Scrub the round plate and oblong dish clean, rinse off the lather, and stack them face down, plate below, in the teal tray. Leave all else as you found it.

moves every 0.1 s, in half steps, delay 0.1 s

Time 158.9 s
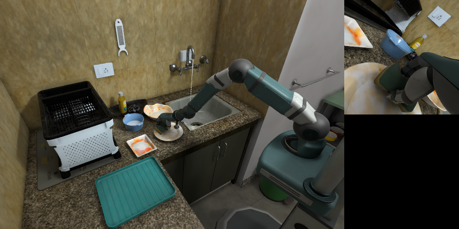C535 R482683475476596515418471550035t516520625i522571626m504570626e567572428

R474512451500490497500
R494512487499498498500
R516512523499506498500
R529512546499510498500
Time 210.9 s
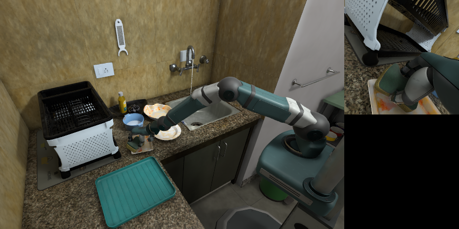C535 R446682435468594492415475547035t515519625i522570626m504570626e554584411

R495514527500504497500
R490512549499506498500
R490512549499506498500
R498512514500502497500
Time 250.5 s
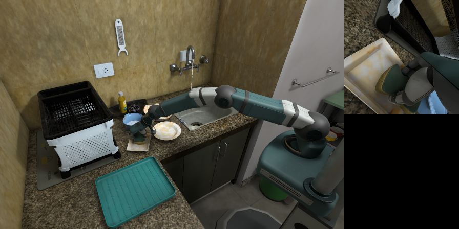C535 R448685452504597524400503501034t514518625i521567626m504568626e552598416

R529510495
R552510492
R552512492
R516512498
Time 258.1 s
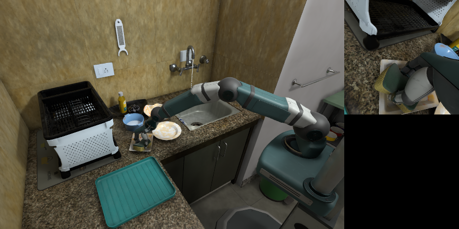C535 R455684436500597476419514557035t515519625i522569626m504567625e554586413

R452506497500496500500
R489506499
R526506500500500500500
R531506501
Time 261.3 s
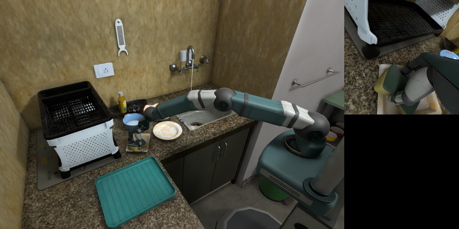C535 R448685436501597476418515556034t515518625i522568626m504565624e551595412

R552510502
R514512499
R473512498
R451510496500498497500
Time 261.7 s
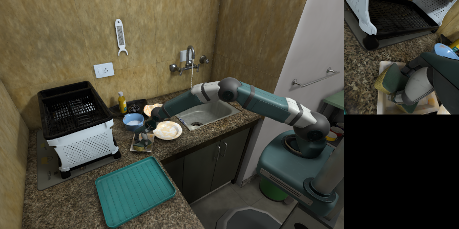C535 R455685436500597476419514557034t515518625i522569626m504566624e553586413

R451510496499496498500
R488510497500498500500
R530510499500500500500
R554510501500502500500
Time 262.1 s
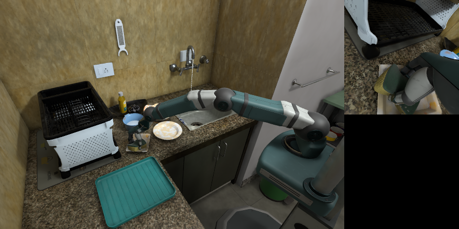C535 R448685436501597476418514556034t515518625i522568626m504565624e551595412

R552510502
R516512500
R473512498
R449510497500496497500
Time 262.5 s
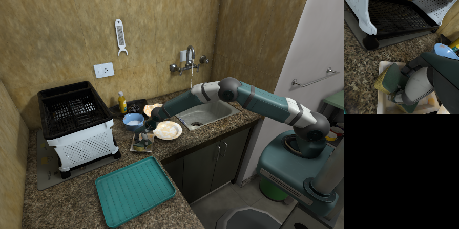C535 R455685436500597476419514557034t515518625i522569626m504566624e554586413

R451510496
R488510497
R530510499500502500500
R553510499
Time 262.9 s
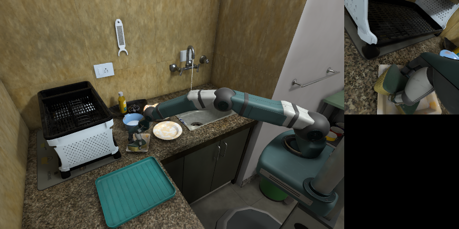C535 R448685436501597476418514556034t515518625i522568626m504565624e551595412

R553510499
R516512500
R474512500
R449510497499498498500
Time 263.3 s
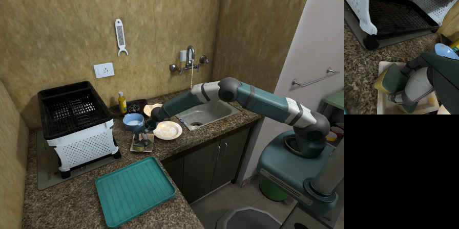C535 R455685436500597476419514557034t515518625i522569626m504566624e554586413

R451510496499496498500
R488510497500498500500
R526502500500500500500
R533462500
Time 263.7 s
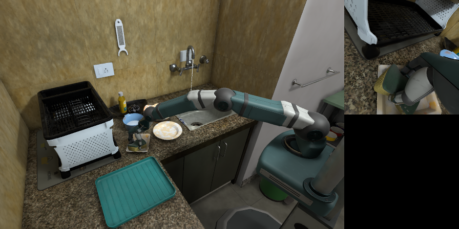C535 R448685436501597476418515556034t515518625i522568626m504565624e551596412

R517424499
R502432499
R500472500
hold
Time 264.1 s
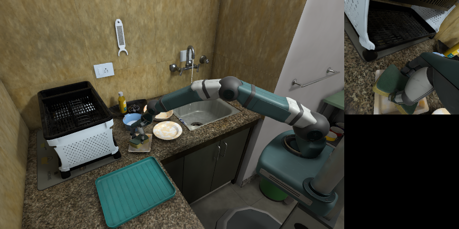C535 R452674436501597476419515556036t515518625i522569626m504569626e554583412

R500500500
hold
R501486502
R504456505
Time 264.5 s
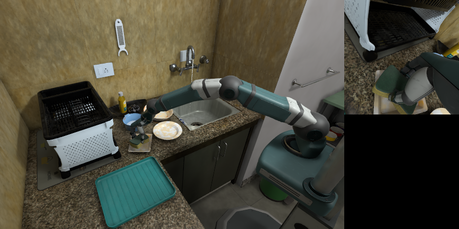C535 R452673436501597476419515556036t515518625i522569626m504569626e554583412

R517434512504496502500
R542438528512488503500
R565456543517484502500
R576468552520484502500
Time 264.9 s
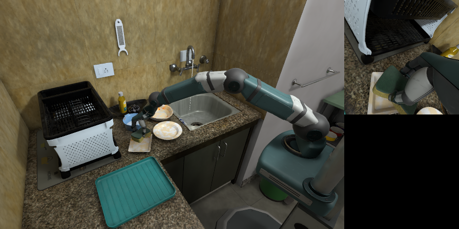C535 R456663439501598480416511553036t515518625i522569626m504569626e559573412

R579472552521482504500
R579474552522482503500
R567478546520486500500
R537488527
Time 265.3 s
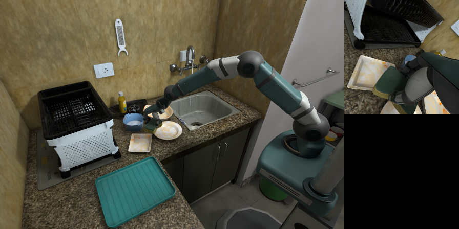C535 R472657450499600496410501544036t515518625i522569626m504569626e570558414

hold
hold
hold
R465522497505494506500
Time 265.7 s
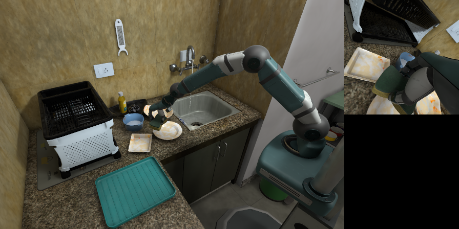C535 R477655453500600500409500541036t515518625i522569626m504569626e573555415

R429544495511488514500
R410556492515486516500
R411552494514486517500
R414550491515486519500
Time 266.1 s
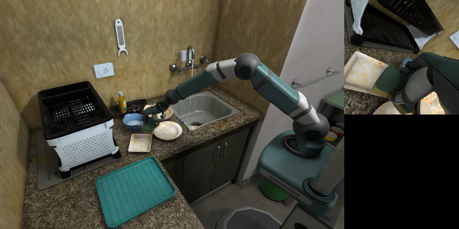C535 R465662453493600506406491534036t515518625i522569626m504569626e566564416

R417554492515488519500
R435560492511492514500
R461562495506496508500
R483562498504498505500
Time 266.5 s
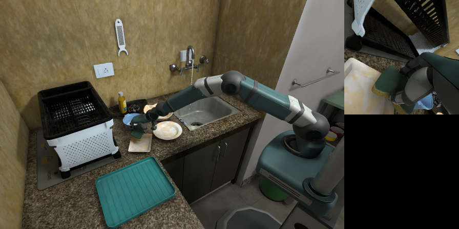C535 R448674452482597514406479525036t515518625i522569626m504569626e556581416

R494558502
R503536520501504502500
R510522533500506500500
R503518510500502500500
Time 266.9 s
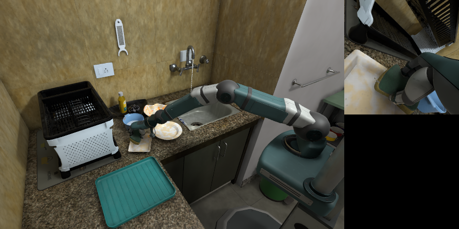C535 R446683453479597515406476524035t515519625i521568626m504569626e554590417

R496514475499496498500
R490514452499492498500
R487514451500492497500
R499514486500498497500
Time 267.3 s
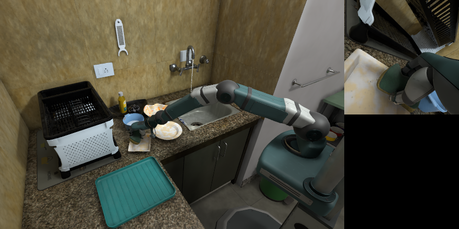C535 R445683451478596515406475523035t514519625i521569626m504569626e553590416

R509514524499504498500
R514514547499508498500
R516512549498508497500
R507512515499502496500
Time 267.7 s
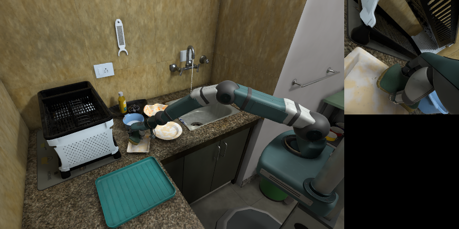C535 R445683452478596516406474524035t515519625i522570626m504569626e554590417

R496514475500496497500
R490514452500492497500
R490512452500492497500
R499512486499498498500
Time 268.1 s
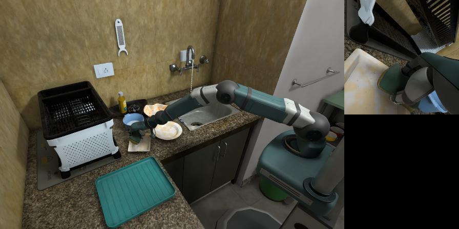C535 R445683451478596515406475523035t514520625i521570626m504569626e553590416

R509512524499504498500
R514512547499508498500
R516512549498508497500
R507512515499502496500
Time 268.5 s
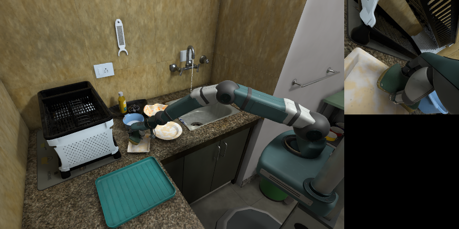C535 R446683453478596515406475524035t515520625i522571626m504569626e554590417

R496512475500496497500
R490514452500492497500
R489512450500492497500
R499512486499498498500
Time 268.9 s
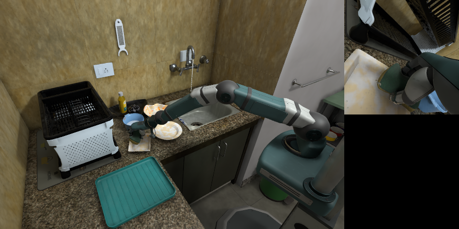C535 R445683451478596515406475523035t514520625i521570626m504569626e553590416

R509514524499504498500
R516512549499508498500
R516512549500508497500
R505512516500502497500
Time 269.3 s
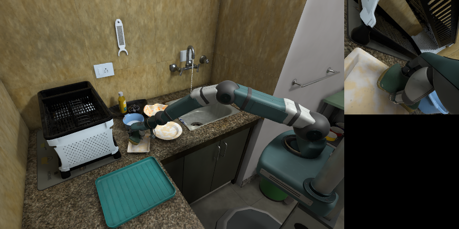C535 R446683452478596515406475524035t515520625i522571626m504569626e554590417

R496512475500496497500
R490512452500494497500
R489512450498494497500
R499512486
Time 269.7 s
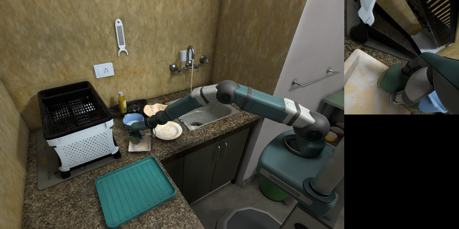C535 R445683451478596515406475523035t514520625i521570626m504569626e553590416

R509512521500502497500
R510514528500504497500
hold
hold
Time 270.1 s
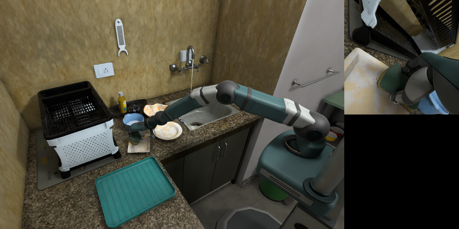C535 R445683451478596515406475523035t515520625i522571626m504569626e553590416

hold
R510512525499504498500
R513512539499506498500
R507512515500502497500
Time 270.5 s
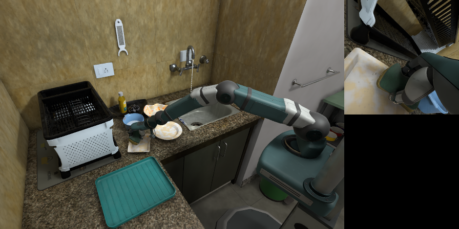C535 R446683453478596515406475524035t515519625i522571626m504569626e554590417

R496512475500496497500
R490512452500492497500
R489512450
R499512486
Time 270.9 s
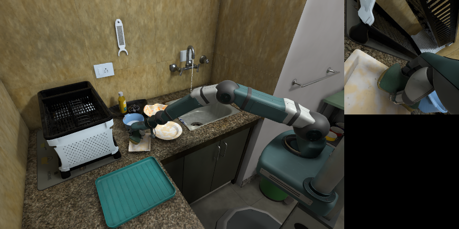C535 R445683451478596515406475523035t514520625i521570626m504569626e553590416

R509512524499504498500
R516512549499508498500
R516512549498508497500
R507512515499502496500
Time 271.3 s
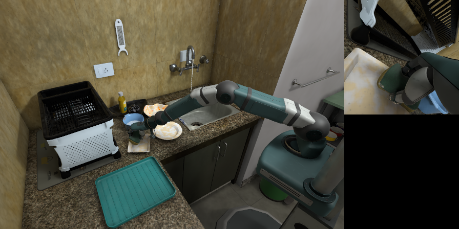C535 R446683453478596515406474524035t515520625i522571626m504569626e554590417

R496512475500496497500
R490512452500492497500
R490512452500492497500
R499512486499498498500
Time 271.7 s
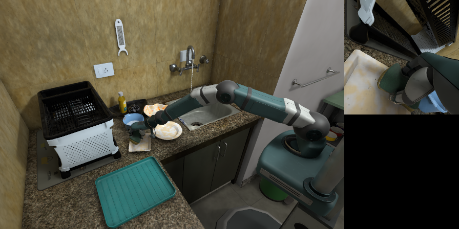C535 R445683451478596515406475523035t514520625i521570626m504569626e553590416

R509512524499504498500
R514512547499508498500
R516512549
R507512515
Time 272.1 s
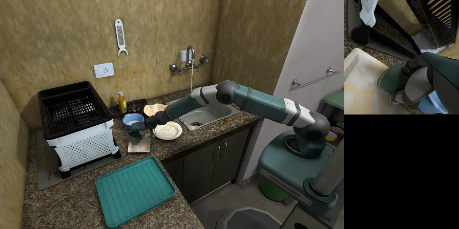C535 R446683453478596515406475524035t515520625i522571626m504569626e554590417

R496512475499496496500
R490512452500492497500
R490512452500492497500
R499512486499498498500
